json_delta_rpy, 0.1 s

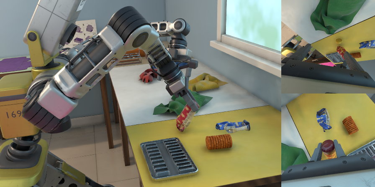R 512 -34 103, 50 -17 -85, -31 -95 0, 37. L 481 131 154, -29 -32 -90, 73 -68 0, 110. Base. Camera 194 -941 514, 13 93 -35, 98 -17 -7

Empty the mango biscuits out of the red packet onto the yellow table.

{"right": {"position": {"x": 8.8, "y": -2.7, "z": 2.8}, "rotation": {"roll": -0.4, "pitch": -1.3, "yaw": 0.0}, "grip": 0.30}}
